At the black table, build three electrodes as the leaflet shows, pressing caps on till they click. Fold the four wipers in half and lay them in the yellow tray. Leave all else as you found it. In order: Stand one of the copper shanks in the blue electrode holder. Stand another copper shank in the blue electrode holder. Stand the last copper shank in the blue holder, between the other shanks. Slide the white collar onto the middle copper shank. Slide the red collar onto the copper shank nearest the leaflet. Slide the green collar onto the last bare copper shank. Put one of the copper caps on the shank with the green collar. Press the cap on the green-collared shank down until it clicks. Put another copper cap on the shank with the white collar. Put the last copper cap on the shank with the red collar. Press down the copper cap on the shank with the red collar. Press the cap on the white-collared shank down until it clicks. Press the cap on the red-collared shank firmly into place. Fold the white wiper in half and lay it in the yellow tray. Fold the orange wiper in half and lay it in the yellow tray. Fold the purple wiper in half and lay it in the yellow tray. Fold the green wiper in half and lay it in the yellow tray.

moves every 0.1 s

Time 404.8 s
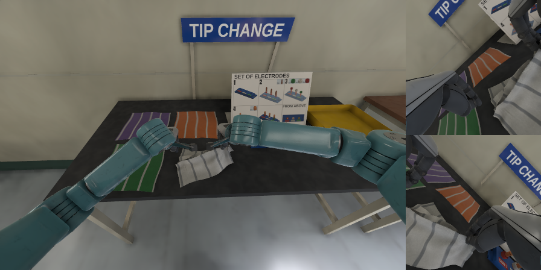C543 R521604349499599510490490599000t515540623i522551625m504550623e594557297 L475605344499600510510510401000t511452620i520458622m502450625e420591283 E500543

Rm501489494 Lt504494497i502502500m502504499
Lt504501500i505498502m502501500
Ri496472484 Lt503507501i506494502m501500500
Rt506537479i496471484m503490495 L500500500
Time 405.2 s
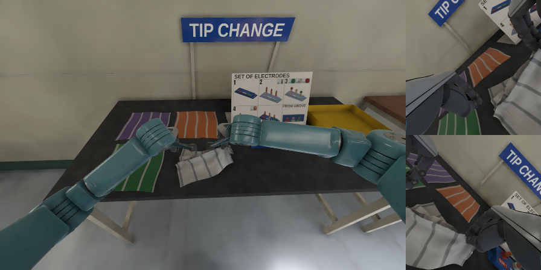C543 R521604349499599510490490599000t514541623i522551625m502549623e594557297 L475605344499600509510509401000t511454620i522456623m503449626e420591282 E500543

hold
hold
Rt506538478m502489494 Lt502492498i499506499m500504498
Lt504476490i497516493m501509495
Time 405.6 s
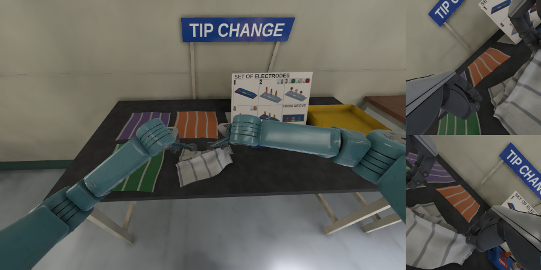C543 R521604349499600510490490599000t514541623i522550626m504549624e594557297 L475605344499600509510509401000t512459621i524452625m503449626e420591282 E500543

Lt501506503i499497501m500499500
Rt506538478 Lt501507503
Lt503506503
hold
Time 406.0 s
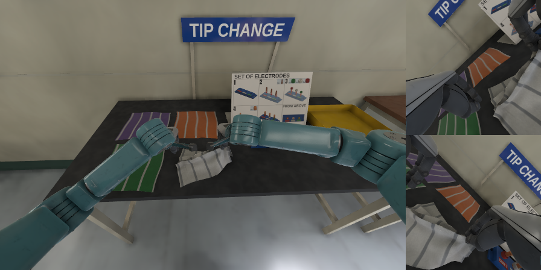C543 R521604349499600510490490599000t515541623i522550626m506550624e594557297 L475605344499600509510509401000t513461623i522449626m503448626e420591282 E500543

Lt501500501m500501500
Lt501499500i499500500
Lt501498500
Lt501498500
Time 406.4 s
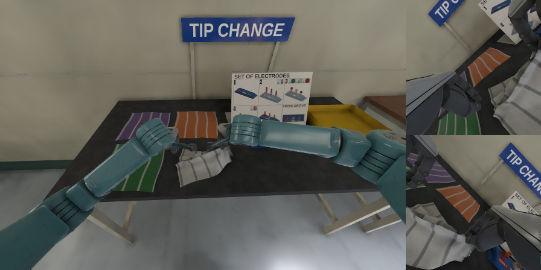C543 R521604349499600510490490599000t515541623i522550626m506550624e594557297 L475605344499600509510509401000t513460623i522449626m503449626e420591282 E500543

Lt501498501
Lt501498501i500501500m501500500
Lt501497501i499501500
L500501500t502498499i499503499m501501499
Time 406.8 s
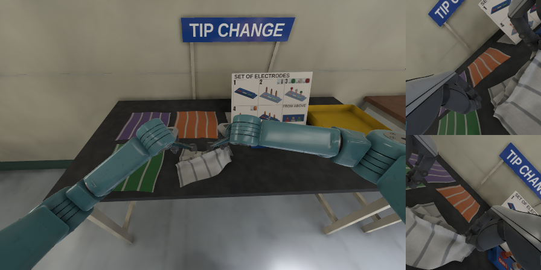C543 R521604349499600510490490599000t515541623i522550626m506550624e594557297 L475605344499600509510509401000t514459625i522448626m504449626e420591282 E500543

L502503501t501507500i500494500m500492500
L504506502499500500500t501520500i501482501m500483501
L505509502499501500500t501526500i500474500m500473500
L506511503499501500500
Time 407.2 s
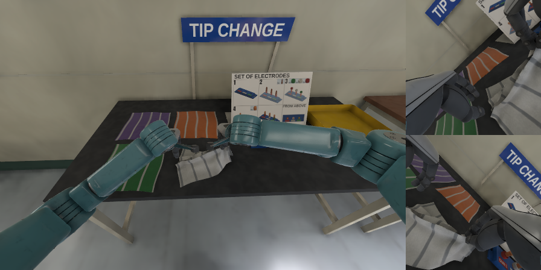C543 R521604349499600510490490599000t515541623i522550626m506550624e594557297 L477608345499600508509508401034t515478625i522429626m504429626e421591282 E500543

L508513504498501500500i499487499
L509515504498501500500
L510517504498501500500
L509518504498501499500
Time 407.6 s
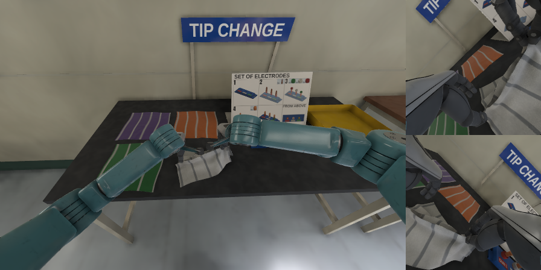C543 R521604349499600510490490599000t515541623i522550626m506550624e594557297 L481615347499600505508505400049t515485624i521421626m504421625e425592282 E500543

L506517503498501499500
L504515502
L502513501499500500500
L500511501
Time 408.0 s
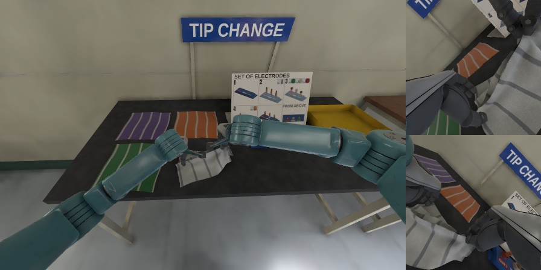C543 R521604349499600510490490599000t515541623i522550626m506550624e594557297 L482621348500600503507503400050t515486624i521421626m504421625e426594281 E500543

L500508500499500500500
L500507500
L500510500
L500512500
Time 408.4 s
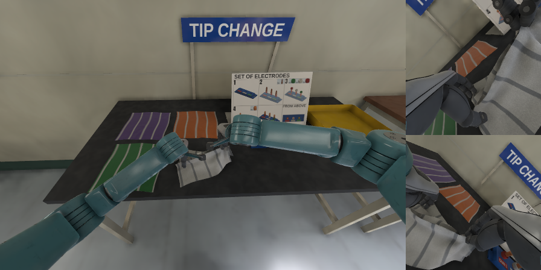C543 R521604349499600510490490599000t515541623i522550626m506550624e594557297 L482624348500600502507502400050t515486624i521421626m504421625e427595280 E500543

L500513500
L500512500
L500510500
L500508500
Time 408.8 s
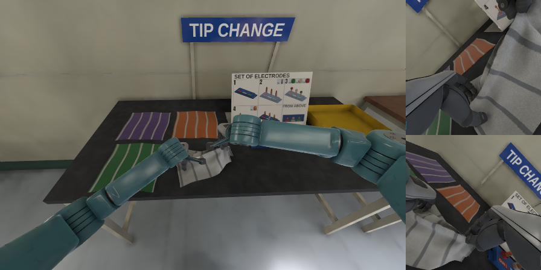C543 R521604349499600510490490599000t515541623i522550626m506550624e594557297 L482630348500600502507502400050t515486624i521421626m504421625e427596278 E500543

L500507500
L500505500
hold
hold
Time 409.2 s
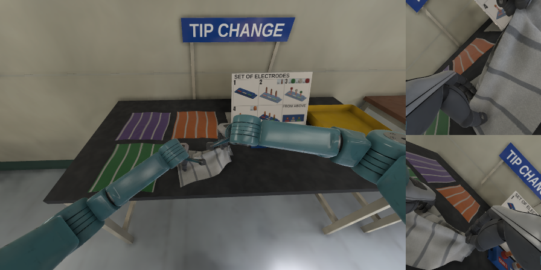C543 R521604349499599510490490599000t515541623i522550626m506550624e594557297 L482630348500600502507502400050t515486624i521421626m504421625e427597278 E500543

Li500500499
hold
hold
hold
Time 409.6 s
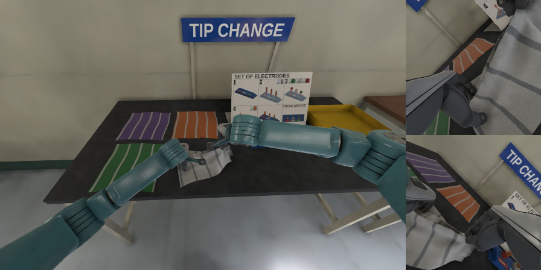C543 R521604349499599510490490599000t515541623i522550626m506550624e594557297 L482630348500600502507502400050t515486624i521421625m504421625e427597278 E500543

Li500500501
hold
Lm500499500
Lt501500501
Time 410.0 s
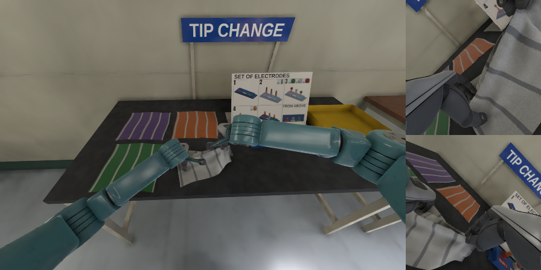C543 R521604349499599510490490599000t515541623i522550626m506550624e594557297 L482630348500600502507502400050t515486624i521421626m504421625e427597278 E500543

L499504499
hold
hold
Lt501500500
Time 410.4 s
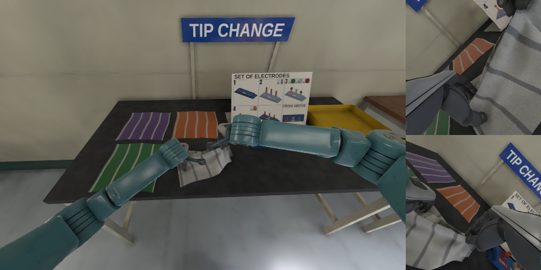C543 R521604349499599510490490599000t515541623i522550626m506550624e594557297 L482630348500600502507502400050t515485625i521421626m504420625e427597278 E500543

hold
Lt500497500i500503500m500503500
Lt500495500i500505500m500505500
Li500505500m500505500
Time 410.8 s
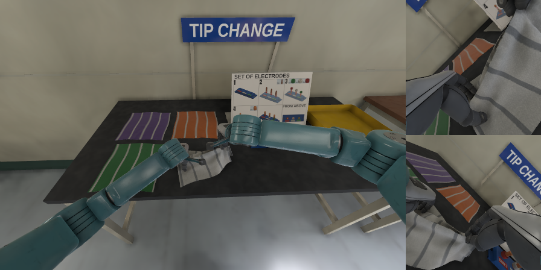C543 R521604349499599510490490599000t515541623i522550626m506550624e594557297 L482630348500600502507502400047t515485625i521423626m504423625e427597278 E500543

Li500506500m500505500
Lt500495500i500507500m500505500
Li500506500m500505500
Lt500494500i500507500m500505500
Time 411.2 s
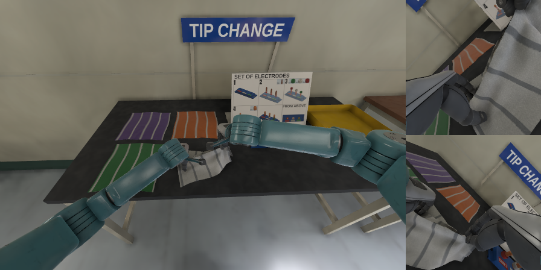C543 R521604349499599510490490599000t515541623i522550626m506550624e594557297 L482630348500600502507502400039t515484625i521430626m504429625e427597278 E500543

Li500507500m500505500
L499504501t501493500i500507500m500505500
Lt501498500i500507500m500505500
Li500507499m500505500
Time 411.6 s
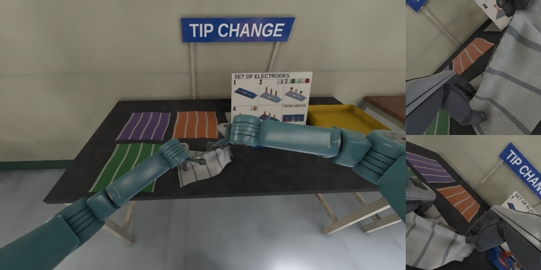C543 R521604349499599510490490599000t515541623i522550626m506550624e594557297 L483630348500600502507502400032t514484625i521438626m504435625e427597278 E500543

Lt501498499i500508499m500505500
Li500508499m500505500
Lm500505500
Li500505500m500505500
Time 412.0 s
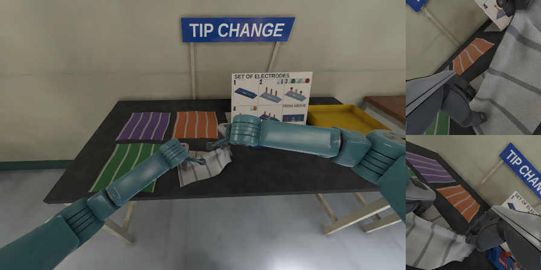C543 R521604349499599510490490599000t515541623i522550626m506550624e594557297 L482630348500600502507502400027t515485624i521446625m504440626e427597278 E500543

Li500505500m500506500
Li500505499m500501499
Lt500496500i500503499m500502499
Lt500491499i499504498m500504498
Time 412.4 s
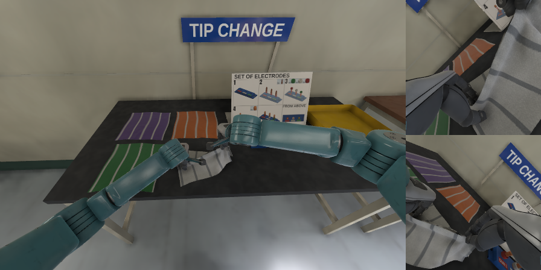C543 R521604349499599510490490599000t515541623i522550626m506550624e594557297 L482630348500600502507502400020t515482624i521451625m504442625e427597278 E500543

Lt501487499i499505498m500505499
Lt501484497i499507497m500505498
Lm500504499
Lt501486497i500505498m500503499
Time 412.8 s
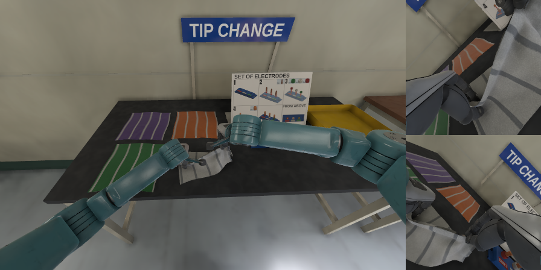C543 R521604349499599510490490599000t515541623i522550626m506550624e594557297 L483631348500600502507502400005t515472623i520457622m504448623e427597278 E500543

Lm500503500
hold
Lt501490498i499504498m500503500
Lt501489498m500503500
hold
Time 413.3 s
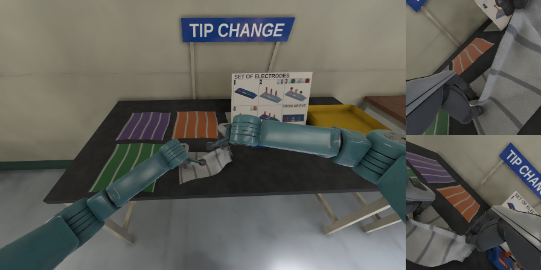C543 R521604349499599510490490599000t515541623i522550626m506550624e594557297 L483631348500600502507502400002t515471623i520457623m504452624e427597278 E500543

Lt501489498
Lt501489498i500505498m500501500
hold
L499502501501500500500t501488497m500502499
hold
Lt501487497m500503499
hold
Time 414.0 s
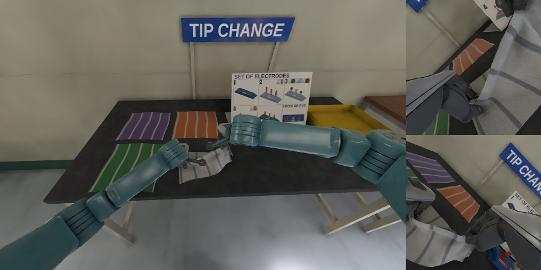C543 R521604349499599510490490599000t515541623i522550626m506550624e594557297 L483630348500600502507502400001t515471624i521456623m504454623e427597278 E500543

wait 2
Lt501487497
hold
L499501501
L499498501501500501500
L499495501m500502499e497497503
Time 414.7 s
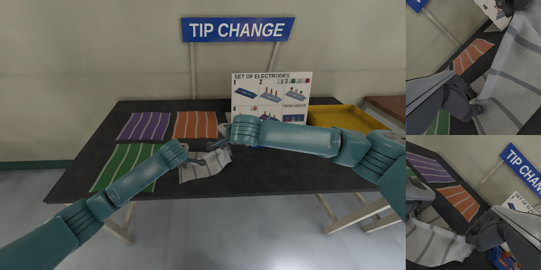C543 R521604349499600510490490599000t515541623i522550626m506550624e594557297 L482630347500600503507503400000t515470624i521455624m504454624e427597278 E500543

L499491501501500500500
L499490500501500500500t501487496
L498490500501500500500
L498489500501500500500
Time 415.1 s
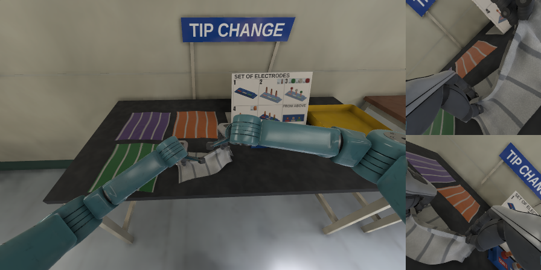C543 R521604349499599510490490599000t515541623i522550626m506550624e594557297 L482626348500600504507504400000t515469624i522455624m504454624e425596279 E500543

L497487500501500500500
L496485500502500500500
L495484500
L495484500501500500500
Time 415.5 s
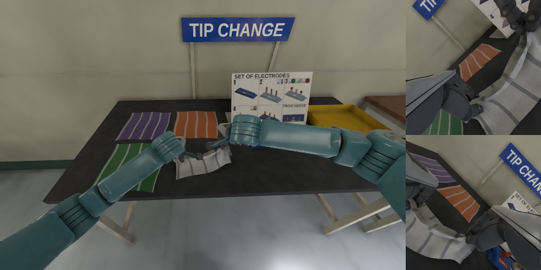C543 R521604349499599510490490599000t515541623i522550626m506550624e594557297 L480619348500600507507507400000t515469624i522455624m504454624e424594280 E500543

L495484500501500500500
L495485500502500501500
L495485500
L495487500501500500500
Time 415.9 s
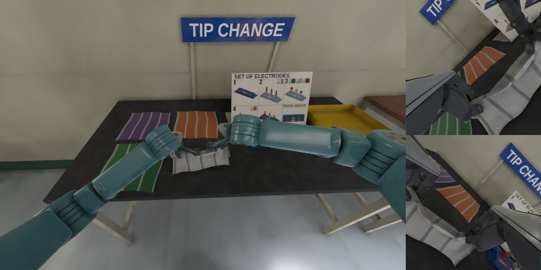C543 R521604349499600510490490599000t515541623i522550626m506550624e594557297 L478613348499600509507509401000t515469624i522455624m504454624e422593281 E500543

L495490500
L496494500
hold
hold
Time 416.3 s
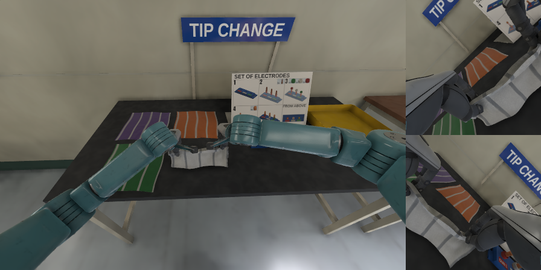C543 R521604349499600510490490599000t515541623i522550626m506550624e594557297 L477610348499600509507509401000t515469624i522455624m504454624e421592281 E500543

hold
hold
hold
hold
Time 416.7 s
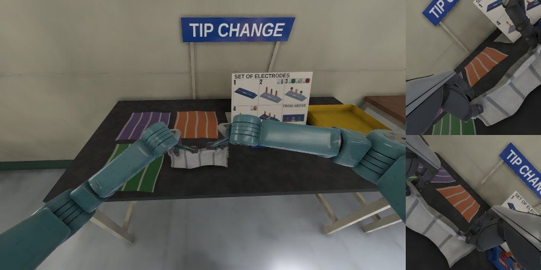C543 R521604349499600510490490599000t515541623i522550626m506550624e594557297 L477610348499600509507509401000t515469624i522455624m504454624e421592281 E500543

hold
hold
hold
hold
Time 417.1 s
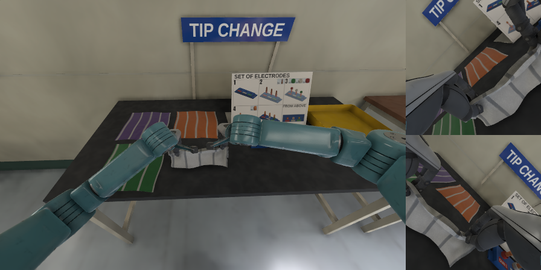C543 R521604349499600510490490599000t515541623i522550626m506550624e594557297 L477610348499600509507509401000t515469624i522455624m504454624e421592281 E500543

R501497497 L501496498501500500500
R501493494501501500500 L501493495
R501490492502502500500 L501490492502501500500
R501488490502502500500 L501488490502501500500e495497501
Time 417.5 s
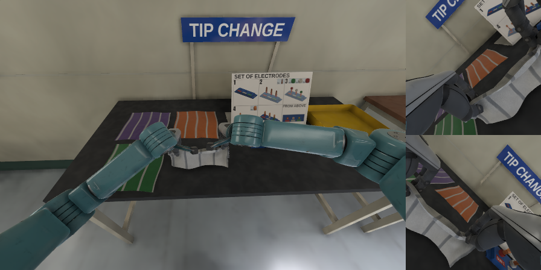C543 R521601346499599512492488599000t515541623i522550626m506550624e595557297 L477607345500599511506511401000t515469624i522455624m504454624e421592281 E500543

R502485487502502500500 L501485488502501500500
R503483485502502500500 L502483486502502500500
R503481484503503500500 L502481484503502500500
R502480483503503500500 L502480483503502501500
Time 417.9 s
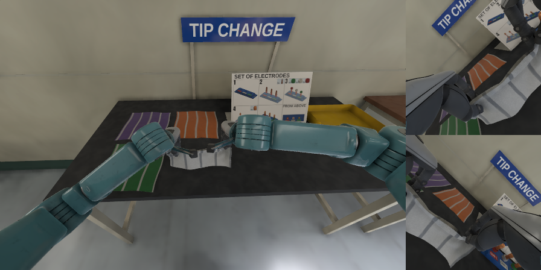C543 R522593340499599516496484599000t515541623i522550626m506550624e596555296 L478600339500599516503516401000t515469624i522455624m504454624e420591282 E500543

R502481483503503500500 L502481485503502501500
R502484485502502499500 L502483487502502500500
R502487489501502499500 L502486489502501500500
R501489491501502500500e499492502 L501489491
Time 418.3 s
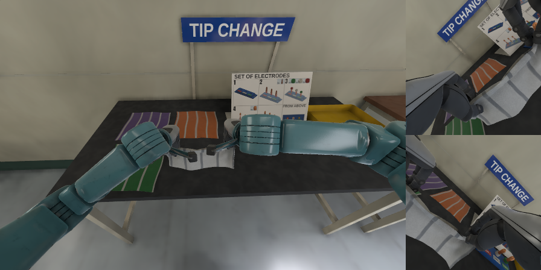C543 R523587334500598519499481598000t515541624i522550626m506550624e597552296 L479593334500598519501519402000t515469624i522455624m504454624e420590283 E500543

R501491492501501500500 L501492493501501500500
R501494495501501500500 L501494495
R500497498 L500496497
hold
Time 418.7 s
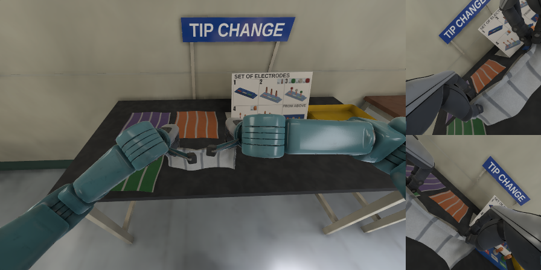C543 R523585332500598520500480598000t515541624i522550626m506550624e597550297 L479590332500598520500520402000t515469624i522455624m504454624e420589283 E500543

hold
hold
hold
hold
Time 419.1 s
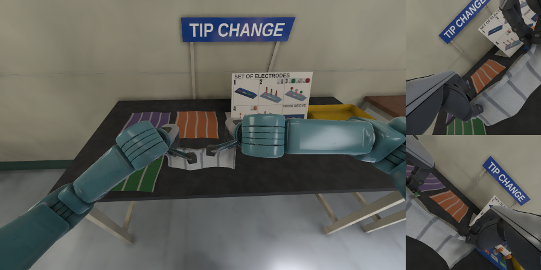C543 R523585332500598520500480598000t515541624i522550626m506550624e597550297 L479590332500598520500520402000t515469624i522455624m504454624e420589283 E500543

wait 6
B500499500
B501495500
B502490500
B503484501
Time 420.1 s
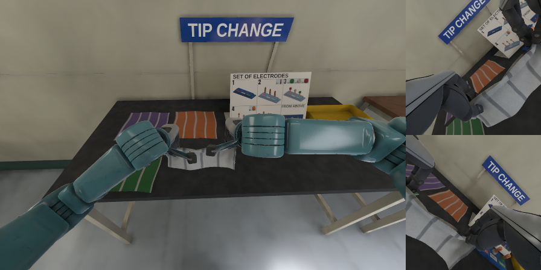C543 R523585332500598520500480598000t515541624i522550626m506550624e596550297 L479590332500598520500520402000t515469624i522455624m504454624e420589283 E500543

B505479501
B506474501
B506470501
B507465501
